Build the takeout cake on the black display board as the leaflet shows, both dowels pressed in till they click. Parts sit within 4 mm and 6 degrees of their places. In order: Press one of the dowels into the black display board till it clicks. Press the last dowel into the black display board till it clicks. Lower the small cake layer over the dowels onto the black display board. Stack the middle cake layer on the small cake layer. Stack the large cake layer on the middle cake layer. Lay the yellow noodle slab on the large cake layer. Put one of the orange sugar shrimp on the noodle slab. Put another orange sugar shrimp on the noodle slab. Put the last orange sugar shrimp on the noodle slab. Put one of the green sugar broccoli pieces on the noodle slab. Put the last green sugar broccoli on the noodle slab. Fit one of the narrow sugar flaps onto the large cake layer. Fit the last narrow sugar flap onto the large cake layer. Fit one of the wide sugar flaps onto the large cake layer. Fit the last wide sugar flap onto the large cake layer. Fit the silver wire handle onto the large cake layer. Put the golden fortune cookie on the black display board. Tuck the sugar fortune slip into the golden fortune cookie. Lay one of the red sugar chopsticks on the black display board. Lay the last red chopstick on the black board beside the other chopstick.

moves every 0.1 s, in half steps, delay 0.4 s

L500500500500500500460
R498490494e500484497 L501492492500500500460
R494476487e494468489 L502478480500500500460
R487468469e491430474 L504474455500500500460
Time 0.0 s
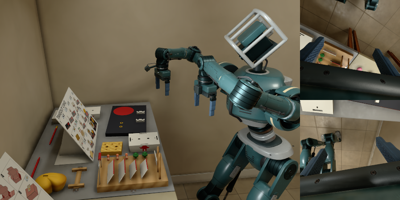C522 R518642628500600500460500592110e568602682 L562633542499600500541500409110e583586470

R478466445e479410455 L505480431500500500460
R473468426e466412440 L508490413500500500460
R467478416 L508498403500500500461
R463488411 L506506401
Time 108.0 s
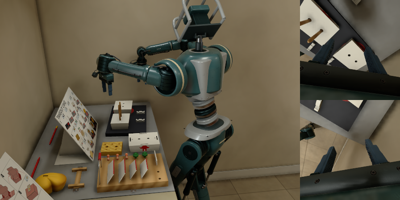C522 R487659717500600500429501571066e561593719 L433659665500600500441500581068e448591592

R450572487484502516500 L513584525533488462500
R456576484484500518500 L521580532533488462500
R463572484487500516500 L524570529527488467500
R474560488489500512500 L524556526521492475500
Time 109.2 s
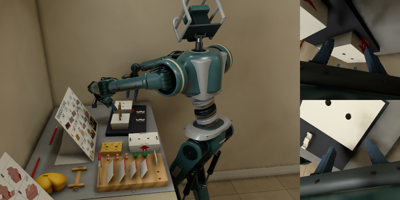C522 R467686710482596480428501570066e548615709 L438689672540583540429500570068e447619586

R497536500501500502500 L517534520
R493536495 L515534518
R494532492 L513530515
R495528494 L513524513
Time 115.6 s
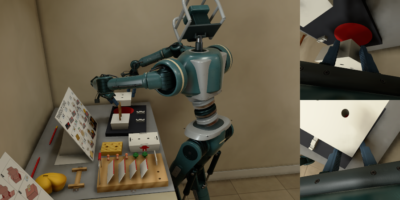C522 R466677707481596482429499571041e547599709 L442679674539583540428500569044e446614584

R498446416e500472490 L504448427e503472425
R497454412e490460475 L503456422
R500468409 L503466419
R499478405 L505478415
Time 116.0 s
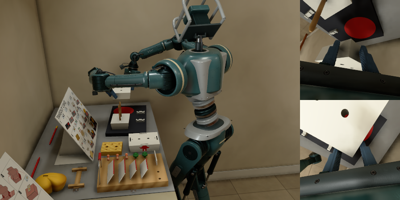C522 R466661695481596482429499571041e548587708 L443663662539583540428500569045e444606570

R500496406497498500509 L504496417
R498514413 L503514422
R498526432 L502526443
R500528456 L503528466500500500509
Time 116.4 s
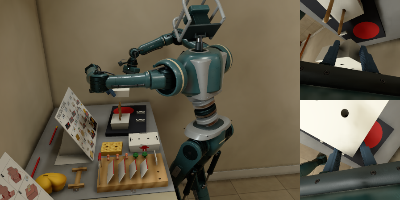C522 R466652678481596482429499571041e547578703 L443654645539583540428500569045e446601552

R499520477 L503520487
R498508488498498501509 L504508499
L503500503502500499500
R498496494
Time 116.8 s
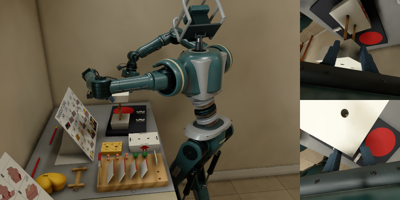C522 R465655661481597482429499570040e542576696 L443656628539583540428500569044e450603537

hold
hold
R498500494497506503500 L499502506502506499500
R499504493497510503500 L496506508502510499500
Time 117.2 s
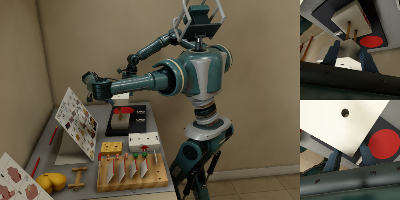C522 R466658659482597482429500570039e541577695 L443659626539583540428500569044e451603536

R499510493498510501500 L495512509502510499509
R498514491498506501500 L496516508503506500500
R498516491 L499518506
R499516493 L502516506
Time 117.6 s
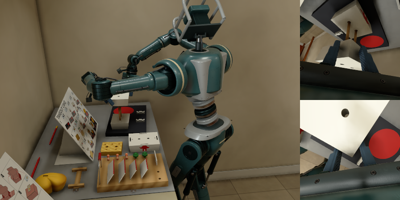C522 R466658658481596482431500572039e541577695 L442660626540583539430500571044e451604537

L504508505
R498500494498500501509
hold
hold
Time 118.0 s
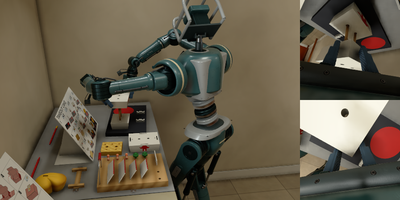C522 R466662658480597483434500575039e540577694 L441663627542583538433500574043e450605539

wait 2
R498514494 L505514503
R498530494498498501500 L505530503502498499500
R496540493498496501500 L507540502
R496544493 L506546501500498500500
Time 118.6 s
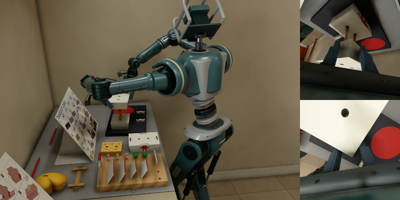C522 R466663658480597483434500575039e540578694 L441664627541583538433500574043e450605539

R496552493498498504500 L507554502500498500500
R495556494498498504500 L505558503502498499509
R495546494 L504548505
R495532494 L504534505
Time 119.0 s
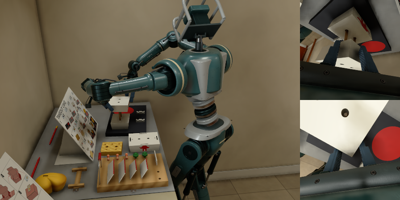C522 R466669658481597483433500574039e538581694 L442670627541583538432500573043e450607540

R496514493498500501509 L507516505
L507504505
hold
R495498494
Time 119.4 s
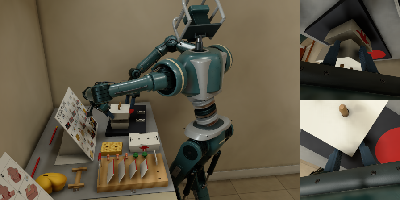C522 R466680658481597483432500573039e536588693 L442682626541583538431500573043e449610541

hold
hold
hold
R498502494 L505504506
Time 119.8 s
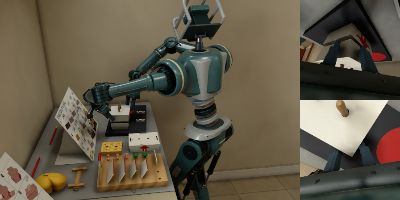C522 R466682658481597483432500573039e535590693 L442684626540583538431500573043e449611542

R499508493498502504500 L506510508502502499500
R499512493 L506512508
R498508494498500501529 L505510506502500499525
R500504497 L498506501e496498508
R507504502498500501500 L493502495
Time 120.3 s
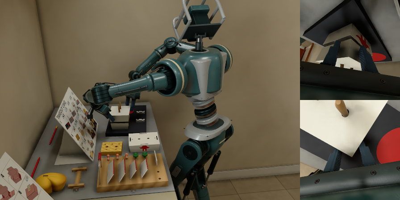C522 R466683658481597483432500573038e535590693 L442685626541583538431500573043e449611542

R509502508 L492500494
R505498506 L495500494
hold
hold
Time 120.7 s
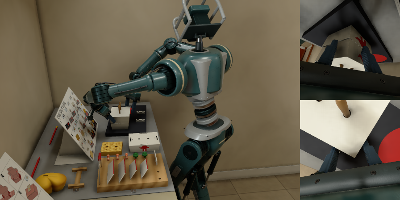C522 R467685657480596482432500574057e535591693 L442687626541583538432500573059e449611543

hold
R503484503 L492484494
R508466506 L483466486
R512448511 L475446489500502503500
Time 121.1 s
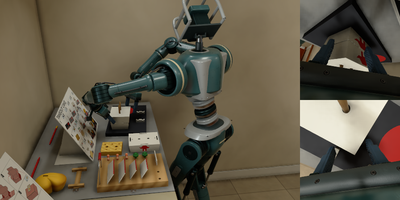C522 R468685658480596482433499574067e536590694 L441687626541583539432500573068e449611543

R514436514503500497500 L473434502498506507500
R515426521511500488500 L478436533493516519500
R514420530516500482500 L485444564489524530500
R507428536518500478500 L489450581484530537500
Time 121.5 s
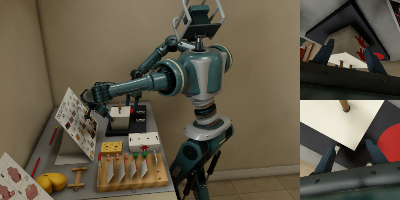C522 R469680659480596482433499574067e537587695 L439682624541583538432500573068e449610541

R501444538518500478500 L491454586481534539500
R497472534513500484500 L492460587479534538500
R496492527510500490500 L492464587478534536500e498458626
R498502517 L494472583480530529500
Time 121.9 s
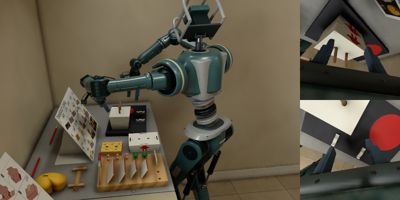C522 R472664665489599491433499574067e541577695 L434669633531591528443494582068e447605547

L496480573485524523500
L498492554489516515500
L498500535495508507500
L498504517500502503500
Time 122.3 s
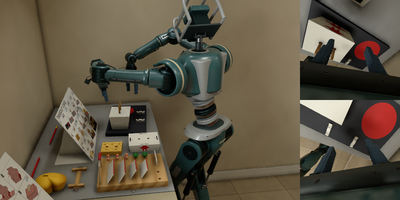C522 R471658671500600500433500574067e539575691 L432660652509599507468496595068e444597572

hold
hold
L500498500500500500500
hold
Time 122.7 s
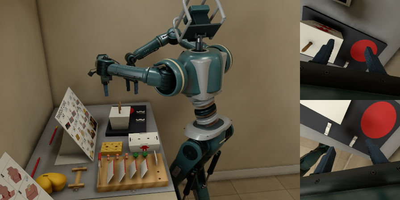C522 R472658672500600500433500574067e538575691 L431658663501600500478501598068e447594590

hold
B494502504
B483505511
R500498497 B470508518
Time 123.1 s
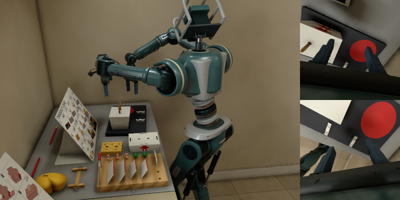C522 R472658671500600500433500574067e539575691 L431658663500600500478500597068e447594590

L503498495 B458510524
B450512529
B444514533
B440514535
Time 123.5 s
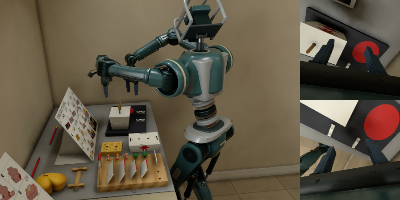C522 R472659666500600499431500573067e539575687 L432659656501600499476501597068e449594586

B438514536
B440514535
B444514533
B452512529
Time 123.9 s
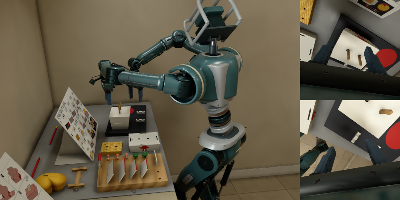C522 R480659637500600500425500566067e544575667 L441659623500600500467500594068e463595557

B461510524
B471507518
B483504511
hold
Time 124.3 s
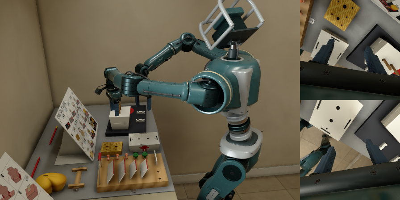C522 R492658605500600500418500558067e552575641 L455658588500600500457500590068e484595524

L497502503
hold
hold
hold
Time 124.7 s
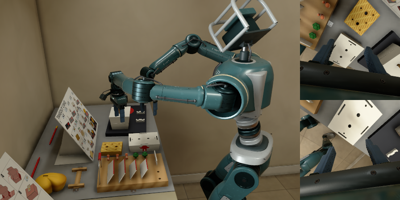C522 R499658591500600500416500554067e558575628 L462658573500600500453500588068e496595507

hold
hold
R509508514496500501500 L499514486503496495500
R519518529490502503500 L500532472505490488500
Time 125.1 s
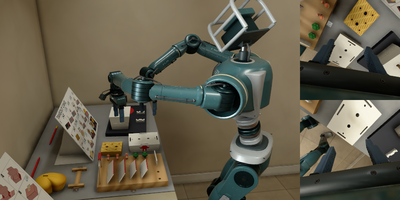C522 R498658592500600500416500554067e557575628 L461658573500600500453500588068e496594507

R524542545478504508500 L505560472509482477500
R527566555468506511500 L513582484514474467500
R527582555462508511500 L520594496516472463500
R524588545461508512500 L528594505513472463500
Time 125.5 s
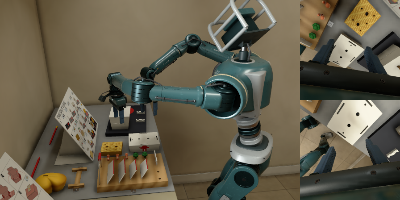C522 R499660594499600498416501554067e558575630 L461660571503600502451500587068e496595506

R517588527465508511500 L532584510509476467500
R511584517471506509500 L530572511508482472500
R503562503481504505500 L522550511504490483500
R499542496491502502500 L516532507501494492500
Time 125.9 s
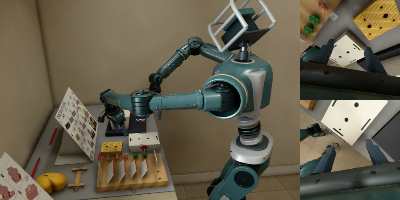C522 R505675605491596474418508557067e565582650 L465678568526596514436506577068e495607503

R499518496 L508514504
R500506497
R500500500
hold
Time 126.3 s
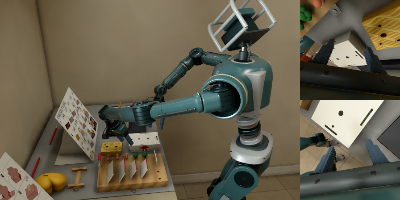C522 R507691608484589457420514558067e571600662 L471692571540589522429515569068e497618506

hold
hold
R499514496 L504514505
R499528493499500498500 L510528510
R497534487 L515534511503500500500
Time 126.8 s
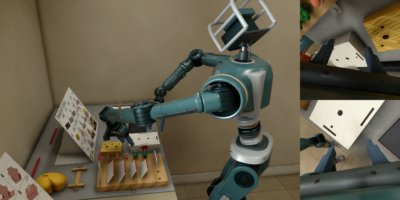C522 R507692608484589457420514558067e571602661 L472694571540589522429515569068e497620506

R494532484 L515534508
R496530485 L514530507
R495524488 L511524507
R498514494 L507514505
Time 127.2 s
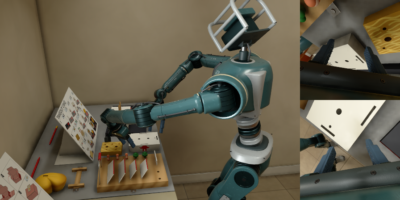C522 R507696607485589456420515558067e570605660 L473697572540589523429515569068e497621507

R499504498
hold
hold
R500500500500500500497 L500500500500500500497
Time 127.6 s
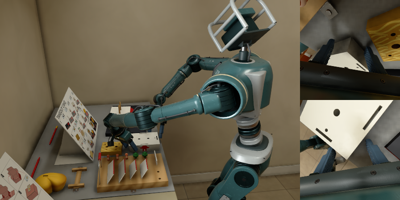C522 R506702604485589456420515558067e568610657 L476703574540589523429514569068e498625508

R500500500500500500496
hold
R500500500500500500497 L499498498500498500497
hold
R502500499500500500497 L500500500500500500497
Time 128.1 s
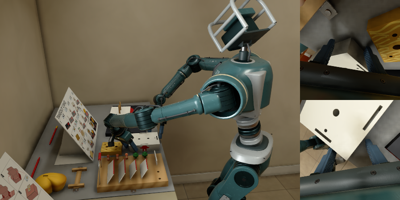C522 R506702604485589456420515558063e567610657 L476704574540589523429514569065e498625508

hold
R500500500500500500497 L500500500499500498497
L500500500
R498500501500500500497 L500500500500500500497
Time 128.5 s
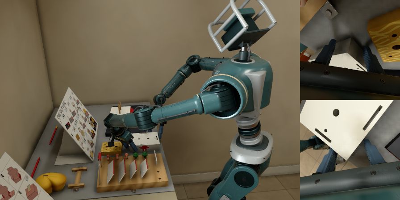C522 R506702604485589456420515558057e567610657 L476703574540589524428514568059e498625508

hold
R499498498498500501497 L501500502500500500497
hold
R499498498500500500500
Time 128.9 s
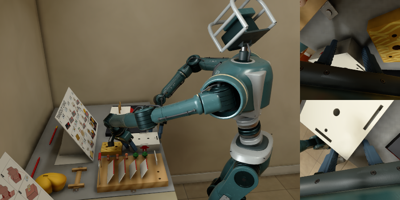C522 R506703604485589456420515558053e567610657 L476703573540588523428515568053e498625509

L503500503500500500497
hold
R497498497498500501497 L503500503
R497498497498500501496
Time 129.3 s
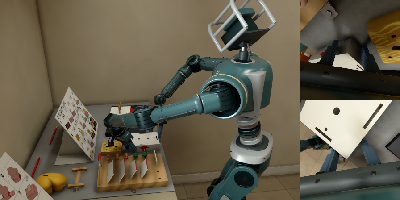C522 R506703604485589456420515558050e568610657 L476703573540589523428515568051e498625508

hold
R497490497 L503490503
R496474498 L503474503502502499497
R496450498 L503450503502502499496
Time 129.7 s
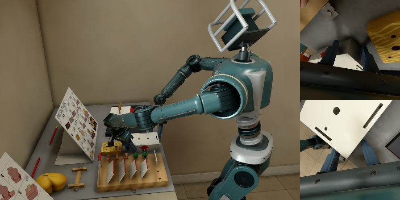C522 R506703604485589456420515558048e568610657 L475703573540589523428515568048e498625508

R499430498 L505430503502500499509
R499430498 L505432503502500499497
R497450497 L503450503
R497472497 L503472503
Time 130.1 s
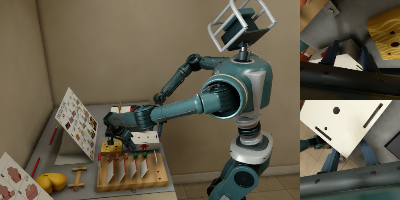C522 R506699604485589456420515558047e568608658 L475700573540589523428515568046e498624508

R496486498498500501497 L504486505
R497494497498500501496
R497496497498500501509
R496496495498500501497
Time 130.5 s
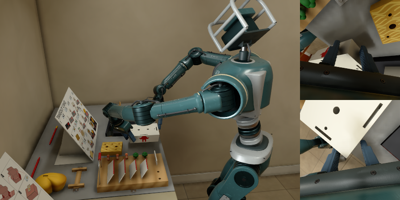C522 R506688604485589457420515558046e569599660 L475689573539589523428514568045e497617504

hold
hold
R496496495500500503496 L505496506502502499497
R496496495500500503509 L505496506502502499496
R496496495498500501497 L505496506503500500509
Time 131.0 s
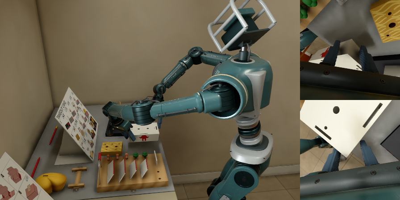C522 R506687604486589457420516558044e570599660 L475688573540589523428515568044e497617503

L507496505503500497497
hold
hold
B501499501
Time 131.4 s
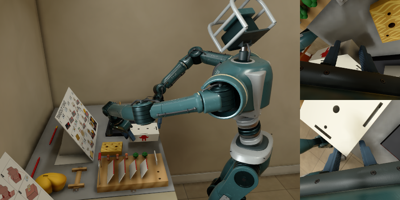C522 R506687604486589457420515558041e569598660 L475688573539589522428515568042e496616504

B501497503
B501495505
L505498506502502499496 B501492508
L505496506503502500509 B502490512
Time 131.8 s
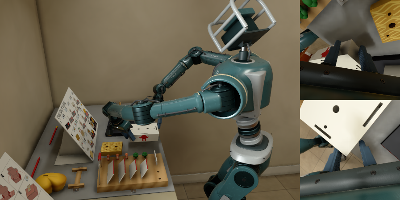C522 R506687604486589457420516558040e569598659 L475688573540589523428515568041e497617503

L506496508502502499497 B502487515
R495494497498500504497 L505496506502500499496 B503484518
R496494495498500504509 L506496508502500499509 B503482520
L506496508503502497497 B504480523
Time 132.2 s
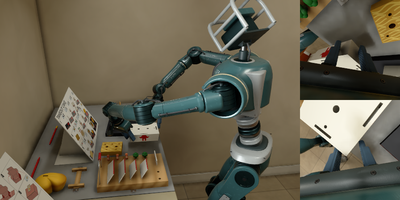C522 R506687605487589457419516557040e568598661 L475688573539589523427515567040e498617504

L506498508503502497500 B504477526
R493496495 B504475528
B505473530
B506471532
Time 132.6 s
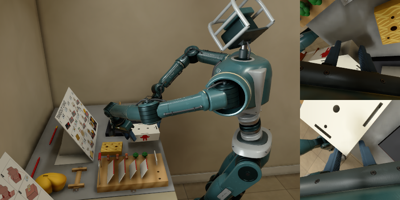C522 R505687606489589456416515552039e565598665 L476688572537589525423515562039e503616504

L506496508502502499496 B506469535
R495494494497500503509 L506496508502502499509 B506468536
L506496508504502499509 B506467538
B507465539
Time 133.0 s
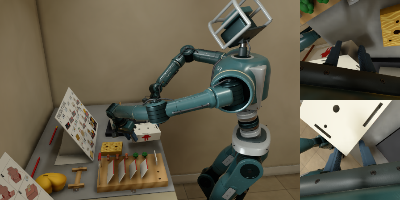C522 R504687607493589455412515544039e558598671 L478688571535589529418514555037e510617506

B507463541
L505496512502500499500 B507463542
B508463543
B508462543
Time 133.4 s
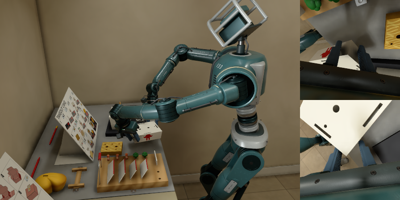C522 R503687609498589455407515534039e550598678 L481688569532589533412514546037e520616508

B508461544
B508460544
B508461544
B508461544
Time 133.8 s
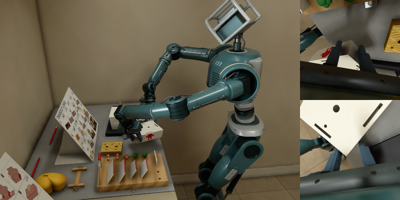C522 R501687611504589455403515521039e538598686 L484688569527589536407514534037e530616513

B508462544
B507461544
B507462542
B507463541
